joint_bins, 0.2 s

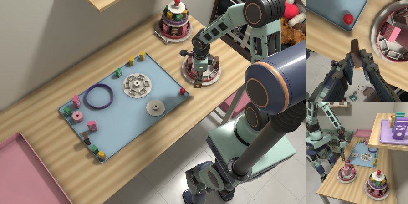R joints 8 30 14 125 -24 32 -34, 403 5 157, -5 -10 -99, 87 -49 0, 18. Torso joints 441. Base. Camera -231 583 1374, 44 -22 -87, -43 -90 2

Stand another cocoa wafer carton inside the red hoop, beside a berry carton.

147 133 129 116 124 134 96 31 128 128 128 128
